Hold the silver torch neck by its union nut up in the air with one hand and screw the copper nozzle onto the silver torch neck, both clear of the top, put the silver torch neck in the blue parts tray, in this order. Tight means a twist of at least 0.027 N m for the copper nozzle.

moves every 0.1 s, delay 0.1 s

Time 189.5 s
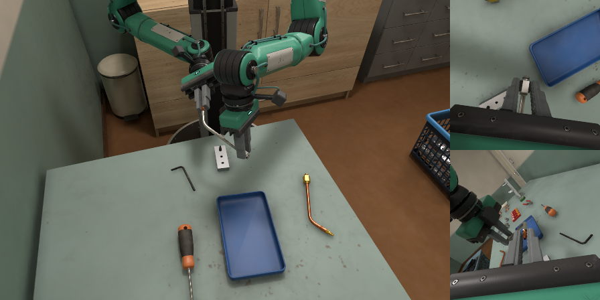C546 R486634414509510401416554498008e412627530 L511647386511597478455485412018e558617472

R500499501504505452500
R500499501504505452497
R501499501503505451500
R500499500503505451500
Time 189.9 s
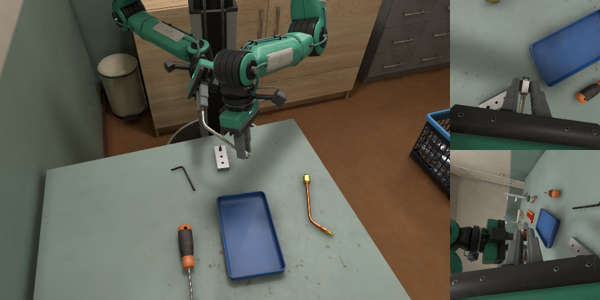C546 R486634414509510401469595507008e415626533 L511647386511597478455485412018e558617472

R500499500504505451500
R500499501504505450500
R501499501504505450500
R500500501504505451500
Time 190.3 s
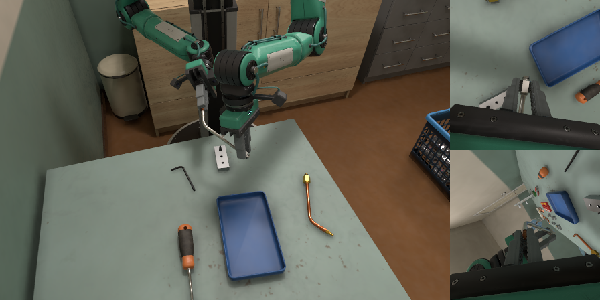C546 R486634413508510401543590513008e418626536 L511647386510597478455485412018e558617472

R500500501503505452500
R500499500503505450500
R501499500504505450500
R501499501504504451500
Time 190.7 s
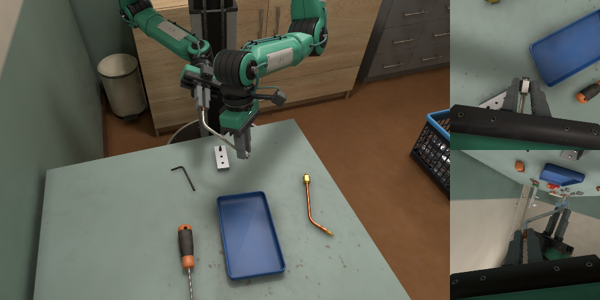C546 R486634413508510401593535511008e421626538 L511647386511597478455485412018e558617472

R500500501504504451500
R500500501504505451500
R500499501503505451500
R501499501503505451500
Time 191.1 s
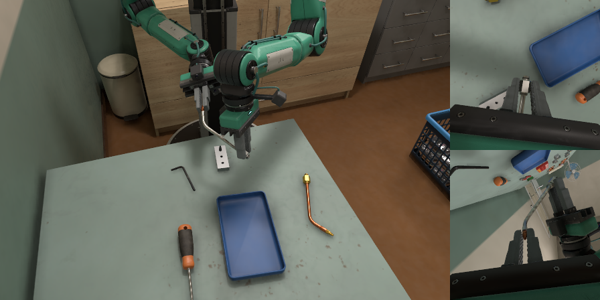C546 R486634413508511401592462504008e423625540 L511647386511597478455485412018e558617472

R501499500504505451500
R500500500504504453500
R500500501503504459500
R500499501502503469508
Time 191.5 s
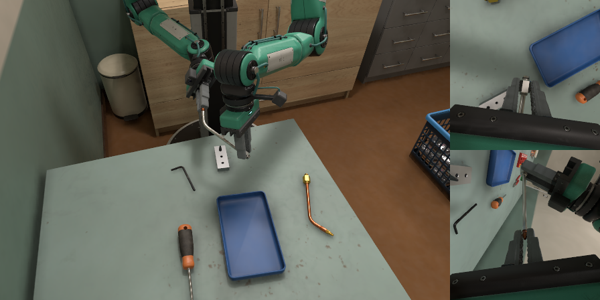C546 R486634413508511401535407493008e425625541 L512647386511597478455485412018e558617472

R501499501500501489500
R501499501499499508500
R500500501498497526500
R500499501497496539500
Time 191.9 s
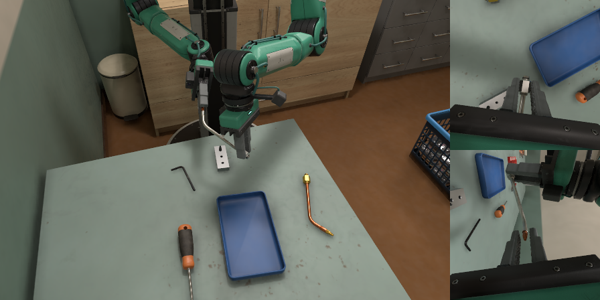C546 R486634413508510401523403492016e425625541 L511647386510597478454485412018e558617472

R500499501497495545500
R500499501497495547500
R500499501496495547500
R499499501496495546500
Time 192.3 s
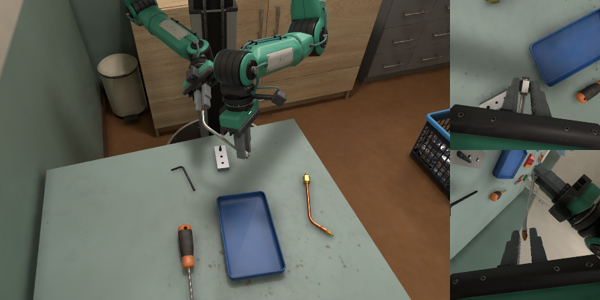C546 R486634413509511401577436500016e424625541 L511647386510597478454485412018e558617472

R499499500496496546500
R500499500496496546500
R501499501496495546500e494502494
R500499502497495545500
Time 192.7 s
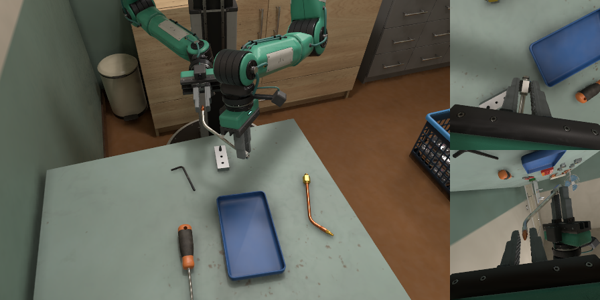C546 R486634413508510401600501508016e423625539 L511647386511597478454485412018e558617472

R500500501497496539500
R500500501498497529500
R500499501499499516500
R500499501499500506500
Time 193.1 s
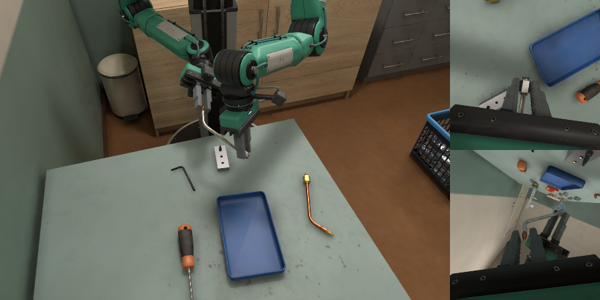C546 R486634413509511401582556513016e420626538 L511647386511597478454485412018e558617472

hold
hold
R500499501501501493491
R500499502501501485500
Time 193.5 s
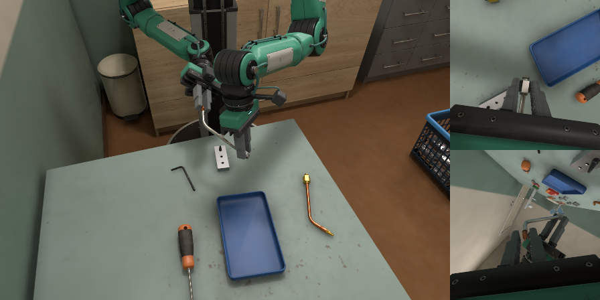C546 R486634413508510401579561513016e421626538 L511647386511597478454485412018e558617472

R500499502502503472500
R500499501503504459500
R500499501503505453497
R500499501503505452500
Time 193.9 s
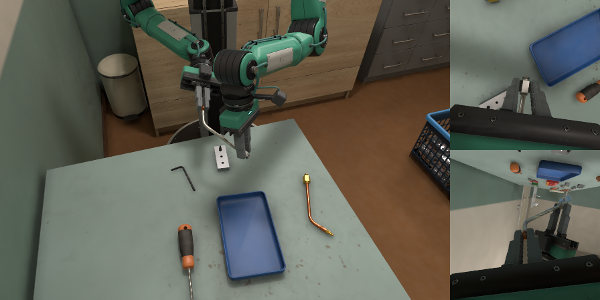C546 R486634413508510401598514510007e422625539 L511647386510597478454485412018e558617472

R500499502504505453500
R500499502504504453500
R500499501503505452500
R500499501503505452500
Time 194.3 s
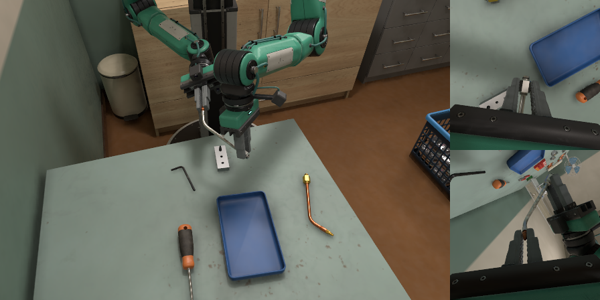C546 R486634413509511401588453503007e424625540 L511647386510597478454485412018e558617472

R500499501504505452500
R500499501504504454500
R500499501502504461500
R500499502502503470509
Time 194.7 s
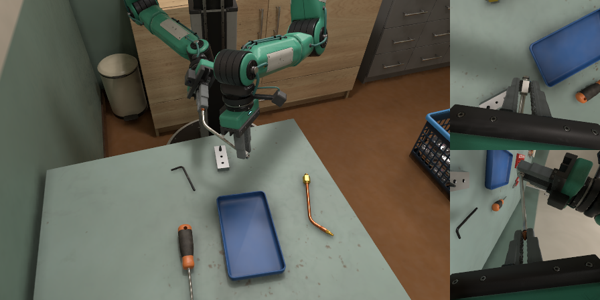C546 R486634413509511401535407493007e425625542 L511647386510597478455485412018e558617472

R500499502501501488500
R500499501499499508500
R500500501497497529500
R500500501496496546500
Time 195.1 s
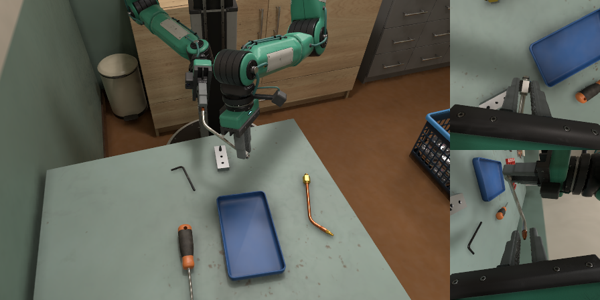C546 R486634413509510401516402491016e426625542 L511647386510597478454485412018e558617472

R500499501496495552500
R501499501496495552500e495501495
R500499501496495553500
R499499501496495554500
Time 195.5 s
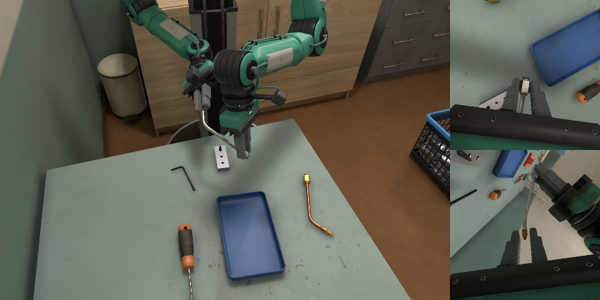C546 R486634413508510401578438500016e424625541 L511647386510597478454485412018e558617472

R500499501496494553500
R501499501496494553500e494502494
R500499501496495553500
R500499501496495553500
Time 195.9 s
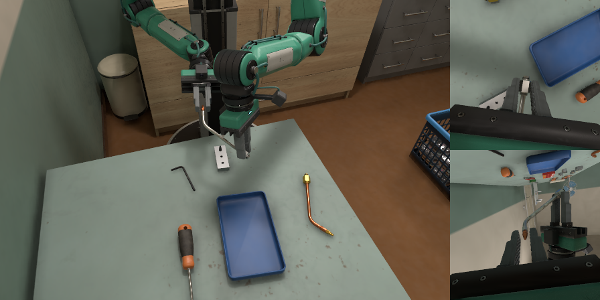C546 R486634413509510401596525511016e421626538 L511647386511597478454485412018e558617472

R500499501496495553500
R500499501496495553500
R500499501496495553500e492502492
R500499501496494553500
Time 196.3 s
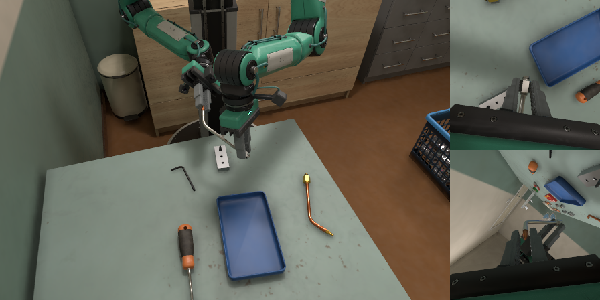C546 R486634413508510401556582513016e420626537 L511647386511597478454485412018e558617472

R500499500496494553500
R500499501495495553500
R500499501495495553500
R500499501496495552500
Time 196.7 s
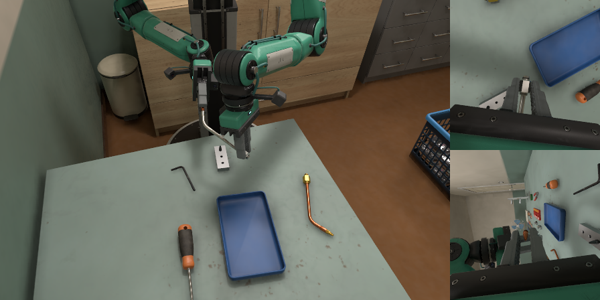C546 R486634413508510401479597508016e416626534 L511647386511597478454485412018e558617472

R500499501496495553500
R500499501496494554500
R500500501496494553500
R500499501496495552500e491501488
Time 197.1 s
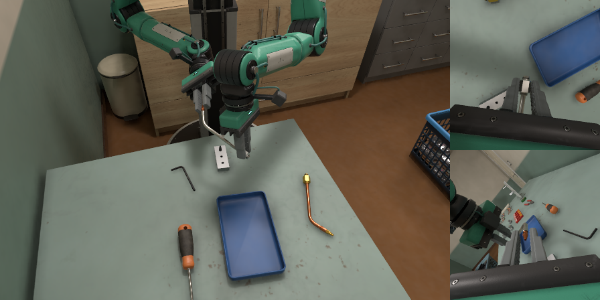C546 R486634413509510401414552498016e413627531 L511647386511597478454485412018e558617472

R500499501496495553500
R501499500496495552500
R500499501496495544500
R500499501497496533500
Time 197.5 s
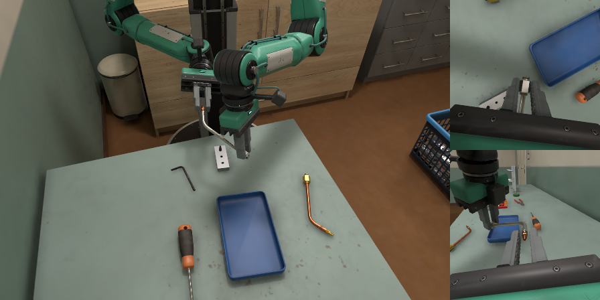C546 R486634413508510401404474489016e410627527 L511647386511597478454485412018e558617472

R500499501498498519500
hold
hold
R501500501501501494490
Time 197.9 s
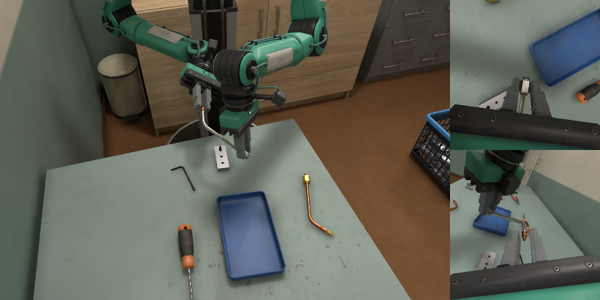C546 R486634413509510401417445487016e408627525 L511647386511597478454485412018e558617472

R501500501501501485500
R501500501502503469500
R501499501504505455500
R501499501504505449500
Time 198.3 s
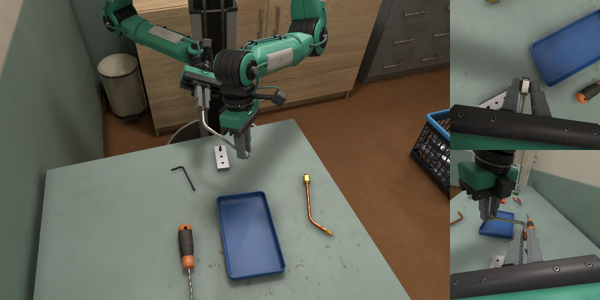C546 R486634413509510401406468489007e409627526 L511647386511597478454485412018e558617472

R501499501504505447500
R500500501504505447500
R500499501504505447500
R501499501504505447500
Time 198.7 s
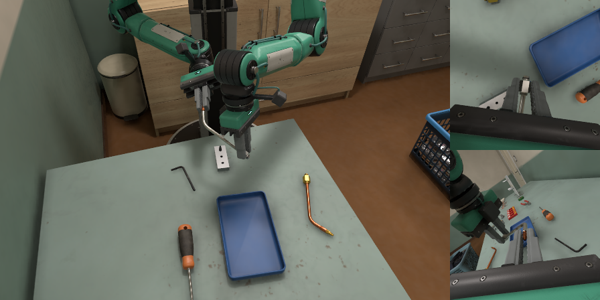C546 R486634413509510401411545497007e413627530 L512647386511597478454485412018e559617472

R501499501504506447500
R501500501504505447500
R501500501504505447500
R500499501504505447500
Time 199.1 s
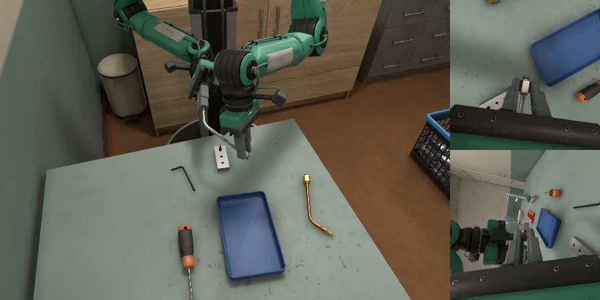C546 R486634413508510401471595507007e416626534 L512647386510597478454485412018e559617472

R501499501504505447500
R501499501504505447500
R500500501504505447500
R500500500504505447500
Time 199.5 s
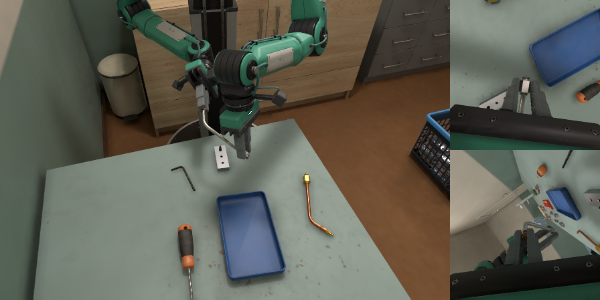C546 R486634413508510401550586513007e419626536 L511647386510597478454485412018e559617472

R500499501505505447500
R501499501505505447500
R501499501504505448500
R500500501504505447500
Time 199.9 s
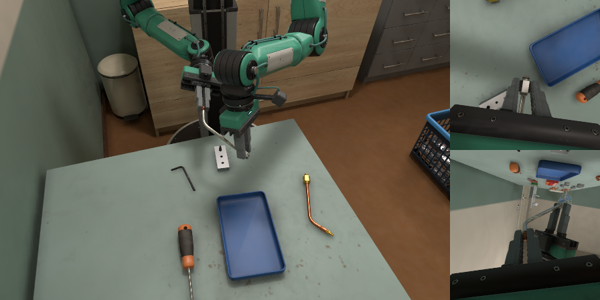C546 R486634413508510401597522511007e422626538 L511647386510597478454485412018e558617472

R500500501504505447500
R500499501504506447500
R500499501504506447500
R500499500504505447500
